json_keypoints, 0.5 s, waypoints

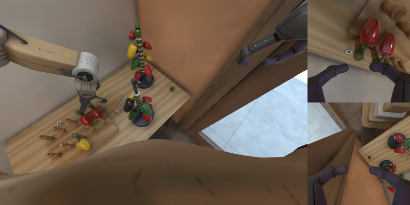R 286 -281 1218, 15 1 -99, -4 100 0, 39, tips 0 -28 130, 0 27 131. L 368 336 901, 12 47 -88, -97 25 0, 40, tips 0 29 130, 0 -27 130. Base. Camera 79 -4 1436, 45 -3 -89, -6 -100 0
{"right": {"points": [268.0, -281.7, 1336.7, 287.5, -310.6, 1218.1, 285.4, -251.5, 1218.1], "thumb": [0.0, -28.4, 129.9], "index": [0.0, 27.4, 130.8]}, "left": {"points": [353.3, 279.6, 1005.9, 338.9, 343.2, 900.8, 396.7, 328.5, 900.9], "thumb": [0.0, 28.8, 130.4], "index": [0.0, -27.5, 130.3]}, "base": [0.0, 0.0, 0.000]}

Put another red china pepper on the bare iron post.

{"right": {"points": [268.4, -281.4, 1336.6, 287.9, -310.4, 1218.0, 285.7, -251.0, 1218.0], "thumb": [0.0, -28.1, 130.4], "index": [0.0, 28.1, 130.7]}, "left": {"points": [354.7, 289.8, 967.8, 340.0, 353.6, 862.9, 397.9, 339.0, 862.9], "index": [0.0, -28.0, 130.2]}}
